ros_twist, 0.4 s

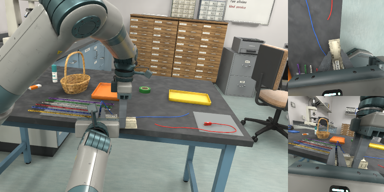R 315 525 876, -33 94 -9, 95 33 0, 7. L 393 548 838, 0 0 -100, 33 -94 0, 38. Camera 598 -171 1241, -16 92 -37, 97 21 8

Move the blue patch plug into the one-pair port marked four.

right_twist: {linear: {x: -0.001, y: -0.002, z: 0.022}, angular: {x: 0.00, y: 0.00, z: 0.00}}
right_gripper: {position: 0.000}
left_twist: {linear: {x: 0.000, y: 0.000, z: -0.005}, angular: {x: 0.00, y: 0.00, z: 0.00}}
left_gripper: {position: 0.000}
